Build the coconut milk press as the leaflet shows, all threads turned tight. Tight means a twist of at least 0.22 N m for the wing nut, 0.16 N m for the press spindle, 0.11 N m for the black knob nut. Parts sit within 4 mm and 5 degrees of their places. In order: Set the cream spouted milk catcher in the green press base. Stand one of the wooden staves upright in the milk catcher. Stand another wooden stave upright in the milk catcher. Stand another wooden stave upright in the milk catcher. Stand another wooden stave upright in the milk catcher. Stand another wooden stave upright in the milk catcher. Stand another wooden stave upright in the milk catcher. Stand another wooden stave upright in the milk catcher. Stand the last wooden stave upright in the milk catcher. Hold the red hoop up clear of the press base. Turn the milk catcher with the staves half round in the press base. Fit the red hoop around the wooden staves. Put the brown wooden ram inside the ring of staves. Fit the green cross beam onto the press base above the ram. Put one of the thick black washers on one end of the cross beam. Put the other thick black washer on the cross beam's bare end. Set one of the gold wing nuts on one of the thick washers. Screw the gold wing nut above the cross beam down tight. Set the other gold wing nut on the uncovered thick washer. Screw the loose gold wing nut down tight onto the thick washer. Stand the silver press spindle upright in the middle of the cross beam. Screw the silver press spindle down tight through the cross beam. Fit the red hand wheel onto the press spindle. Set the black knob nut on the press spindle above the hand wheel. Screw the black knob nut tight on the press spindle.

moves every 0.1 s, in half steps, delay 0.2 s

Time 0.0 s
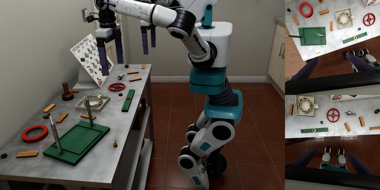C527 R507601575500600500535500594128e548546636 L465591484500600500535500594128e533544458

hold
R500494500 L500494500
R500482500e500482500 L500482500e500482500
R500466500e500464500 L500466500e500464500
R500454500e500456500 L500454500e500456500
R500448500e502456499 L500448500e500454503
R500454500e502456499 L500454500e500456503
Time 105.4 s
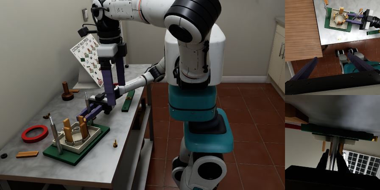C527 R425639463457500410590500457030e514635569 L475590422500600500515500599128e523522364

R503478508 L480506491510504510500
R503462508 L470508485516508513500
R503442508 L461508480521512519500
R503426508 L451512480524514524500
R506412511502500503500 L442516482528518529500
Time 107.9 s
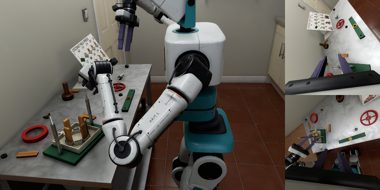C527 R476585532482592464553540575043e528558609 L435614489460559570569570481048e480616382

R555516556533462489500 L515528544459532548500
R545514544527468489500e506492501 L513530536458532546500
R531512532518478491500e507490499 L506532523456530545500
R519508521511486494500e508494501 L500532513456530545500
R510506510508492497500e503496500 L496534501454530545500
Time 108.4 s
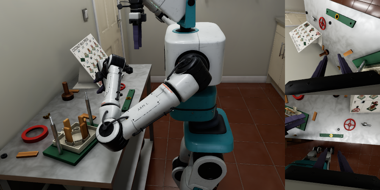C527 R492589551498600496519504598043e531556609 L440622505451564559515573433044e469609398

L490534490452528543500
L483534482453526540500
L478538479455524536500
L474542480461520531500
R500500500 L469546484467516526500
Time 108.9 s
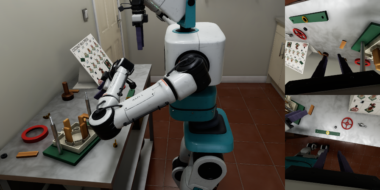C527 R494590553500600501515499599043e531555609 L438630504439565546473537411044e465603401

L470550488474512518500
L471548495483508514500
L476544502491506507500
L481538508495502504500
L486530508
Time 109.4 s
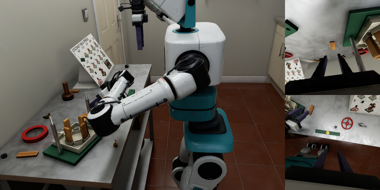C527 R494590553500600500515500599043e531555609 L429643501430562536455502410044e465602402

L491520505
L494510502
hold
hold
L500506500
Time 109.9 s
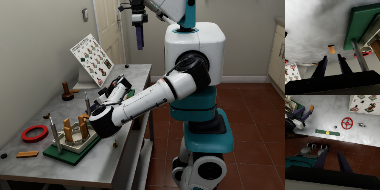C527 R494590553500600500515500599043e531555609 L426650502430561536455500411044e465604403

L500516500
L500526500
L500532500500502497500
L500530500
L499526498500500500500
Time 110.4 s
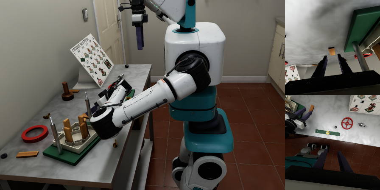C527 R494590553500600500515500599043e531555609 L426654502430561536455500411044e466606404

L500518500
L500510500
hold
hold
L500500500500500500471
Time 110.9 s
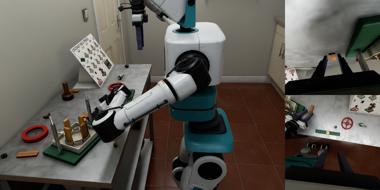C527 R494590553500600500515500599043e531555609 L426660502430562536454500411044e467608403

hold
hold
hold
hold
hold
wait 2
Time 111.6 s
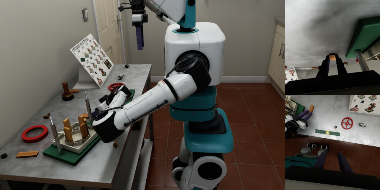C527 R494590553500600500515500599043e531555609 L426660502430562536454500411024e467608403

L500494500
L500484500
L500470500
L500454500
L500436500
L499418498
L500400500
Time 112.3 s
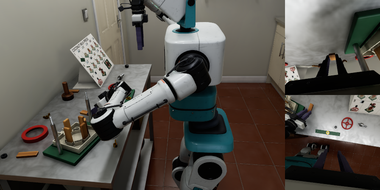C527 R494590553500600500515500599043e531555609 L426652502430562536454500411024e465604403

L500390500
L499390496503498498500
L496396485509494495500
L494410469514490492500
L489428455520486487500
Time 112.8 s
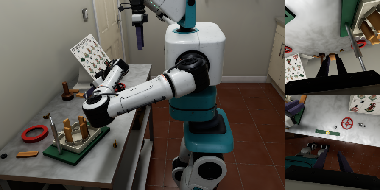C527 R494590553500600500515500599043e531555609 L426626501431562537455502411024e462592403

L487448439529480482500
L487462426537476476500
L488480420542470469500
L490494421544466465500
L495502427544464462500
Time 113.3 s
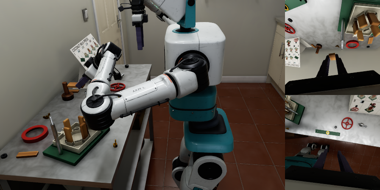C527 R494590553500600500515500599043e531555609 L423607487434563541471529409024e466587388

L503506436543464461500
L508508445542464459500
L511510453539464456500
L514512456536464456500
L512514454534462455500
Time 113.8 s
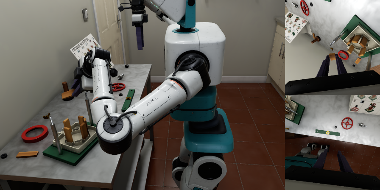C527 R494590553500600500515500599043e531555609 L423608468443567548519567428024e479592369

L510514451531462452500
L507514448530462451500
L506516447529460449500
L505516445527460450500
L504514443524460450500
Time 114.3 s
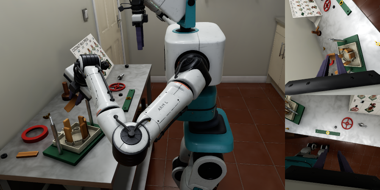C527 R494590553500600500515500599043e531555609 L426612453458574553574561472024e491592358

L505514445521460450500
L504518453517462453500
L501526463516466459500
L498534478514472466500
L495540491509478473500
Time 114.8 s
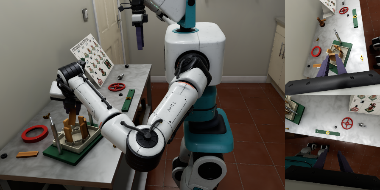C527 R494590553500600500515500599043e531555609 L427616440472578556596526512024e496590353

L494544505505486481500
L493546511503490488500
L492542516
L493536521
L495528517500500500500
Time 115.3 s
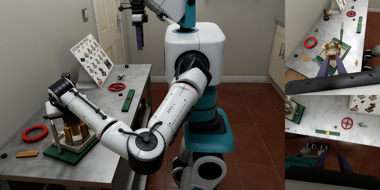C527 R494590553500600500515500599043e531555609 L426628438480579558595500532024e496594355

L496518511
hold
hold
L500500500
hold
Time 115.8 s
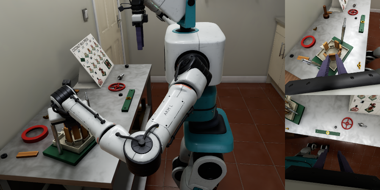C527 R494590553500600500515500599043e531555609 L425633442480579558595500532024e495596356

hold
L500504500
L500510500
L500512500501500502500
L500512500
L499510498
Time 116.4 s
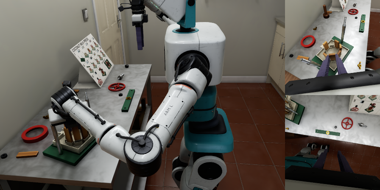C527 R494590553500600500515500599043e531555609 L425635442480579559595500532024e495597356

L499510498
L500512500
L501512502
L500512500
L500510500
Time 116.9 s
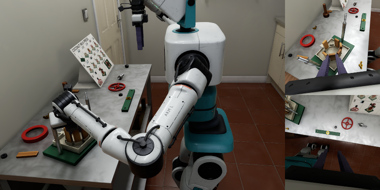C527 R494590553500600500515500599043e531555609 L425638442480578559595500532024e496598356

L500510500
L500510500
L500510500
L500508500
hold
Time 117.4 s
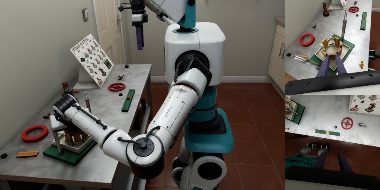C527 R494590553500600500515500599043e531555609 L424641442480578559595501532024e496599356

hold
L500500500500500500500
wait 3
L498500501500500500510
L498500501500500500505
hold
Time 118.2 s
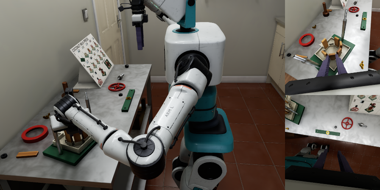C527 R494590553500600500515500599043e531555609 L424641442479578559595501532024e497599356

hold
hold
hold
hold
R496506495501496502500 L500500497
R493512491501490504500 L502496496499500498500
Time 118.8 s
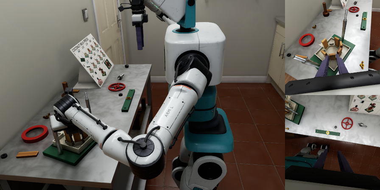C527 R494590553500600500515500599043e531555609 L424641442479578559595501532029e496599356

R483522485503482508500 L504484492
R472530481507472509500 L507468487
R458534482512462511500 L512450483496500498500
R443534486514454514500 L518434481493498495500
R427534495517446515500 L531424478491498492500
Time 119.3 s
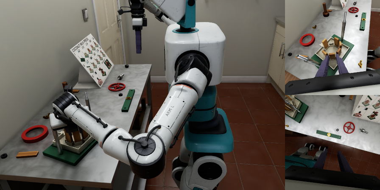C527 R490595550495600503501497600043e528556608 L425637440480579558595500532029e497597355

R414534502521440517500 L544418475488496492505
R404528515524436517500e479512493 L561418477484496490500
R396522529527436514500 L577422477482496487510
R395522538531438513500 L589430477479494486500
R396528539533438512500 L597436477479494486504
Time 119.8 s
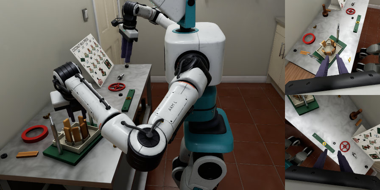C527 R469604549477596513452476584043e518559605 L436616434483585549593498536029e497588353

R399534540536438513500 L597436477476492486500e484462505
R402540540539440510500 L593436475472492487500e473444514
R410544538537446509500e494512499 L577444477472492487500e472440517
R423544535536454507500e494518499 L558458482476492489500e477444519
R428544535536456507500e493524498 L546466487477494490500e490434513
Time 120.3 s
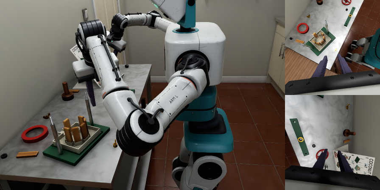C527 R441613559457587524419451532043e514564604 L461597427491596528590496544043e494577354

R421550535539454504500e488522494 L536470487477494490500e503422510
R414556540547452504500 L528478488478492489500e512424508
R412560540551450503500 L520490489484494492500e511448507
R412558540552452502500 L511502494489496496500e505474503
R412556540554456500500 L505512496
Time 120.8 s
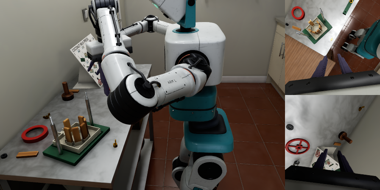C527 R419627569441574531419447473043e510570602 L473588423498600505586499551043e492558357

R414556540556458499500 L502516499
R422552537553462499500 L500510500
R431546532547468501500
R444536526538476500500
R455528521531482501500
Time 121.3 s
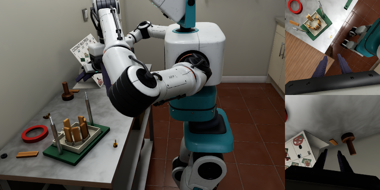C527 R393644580426556538444480420043e499578593 L475590422500600500585500552043e493556357

R467518516521486501500
R480514511513492500500
R492506506507496499500
hold
R500498503
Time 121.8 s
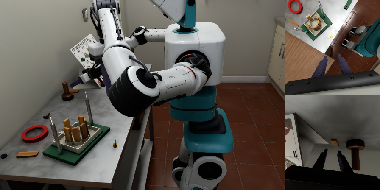C527 R384650584421547539456500410043e495582588 L475590422500600500585500552043e493556357

hold
hold
hold
R500508500
R500516500
R500526500498502501500
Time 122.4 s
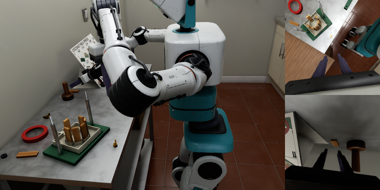C527 R383650584421547539456500410043e496582588 L475590422500600500585500552043e493556357

R500532500e494512489
R500532500
R500526500
R500518500
R500510500
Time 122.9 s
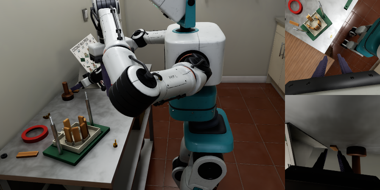C527 R383658584421547539455499410043e494586586 L475590422500600500585500552043e493556357

hold
R500500500
R500500500500500500472
hold
hold
hold
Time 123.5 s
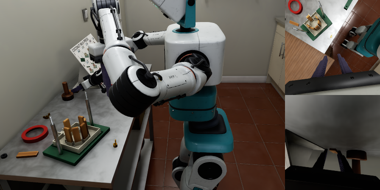C527 R383660584421547539456499410040e494587586 L475590422500600500585500552043e493556357

hold
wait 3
R502496499
R504490499499500498500
R512482496496500495500
R522474493493500491500
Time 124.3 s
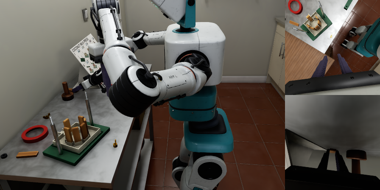C527 R384659584421547539456499410025e494587586 L475590422500600500585500552043e493556357

R536466487488502484500
R547458485484502477500
R561452480480502472500
R573446475477502467500
R580444475473502463500
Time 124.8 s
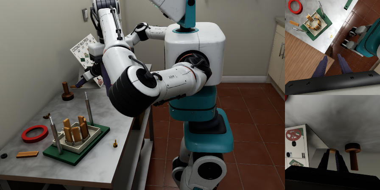C527 R395648580431564533454496411025e500574594 L475590422500600500585500552043e493556357

R582444481472502458500
R577448490472504458500
R570452501472504458500
R564458516473504460500
R557462526476504463500
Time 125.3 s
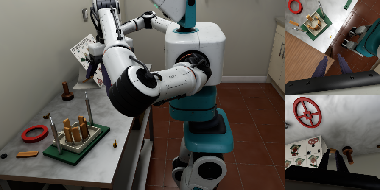C527 R414635577457589516450491414025e509563600 L475590422500600500585500552043e493556357

R547466534478504469500e506486501
R538472539482504474500
R530480535488504482500
R524488527493502488500
R519492521497502492500
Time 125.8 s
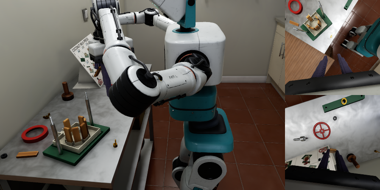C527 R428625585485599497444489418025e512559601 L475590422500600500585500552043e493556357

R513494513
R505498506500500500500
R501500502
hold
R500500500
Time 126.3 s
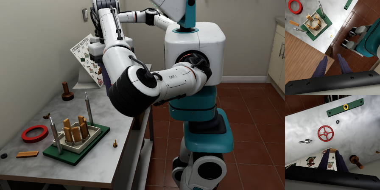C527 R432623589489599495443489419025e513559602 L475590422500600500585500552043e493556357

hold
B500500505
B500500513
B500500523
R499500498 B500500532
B500500541
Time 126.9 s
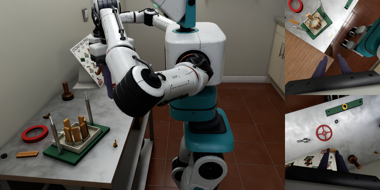C527 R429623586489599494445489417025e511559601 L476590420500600500584500555043e495556356

R499500498 L502500499 B500500548
B500500555
R500500497 B500500562
B500500568
R499498498 B500500572
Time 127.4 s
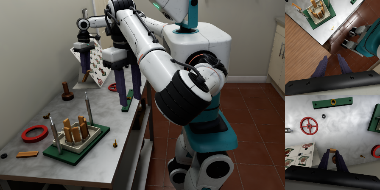C527 R411623560491599492460489409025e491559591 L488590406500600500572500569043e516556347

B500500575
L502500499 B500500577
B500500578
B500500579
R500500500 B500500578
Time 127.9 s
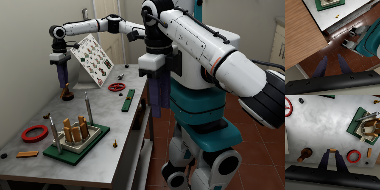C527 R392623509494599490491490401025e456559562 L514590387500600500547500588043e563556341

B500500575
B500500572
B500500568
B500500563
B500500556
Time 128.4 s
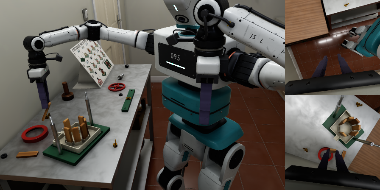C527 R389623461497599489520490403025e435559529 L541590379500600500520500598043e601556348

B500500549
R500500503 L498500501 B500500541
B500500533
B500500524
L499500498 B500500515
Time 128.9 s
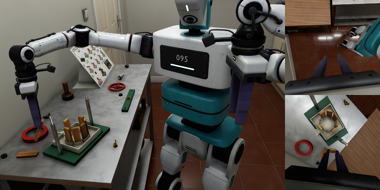C527 R395623431499599488537490408025e428559507 L559590377500600500502500600043e623556358

R500500503 L497500500
hold
hold
hold
hold
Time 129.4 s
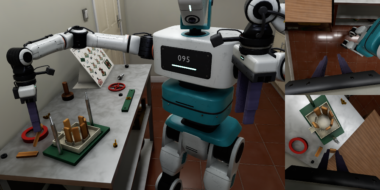C527 R396623427499599488539489409025e427559504 L561590378500600500499500600043e626556360

R499504508
R499506518
R501508527500500497500
R503510533503500495500
R510516538507502487500
R516518543512502480500
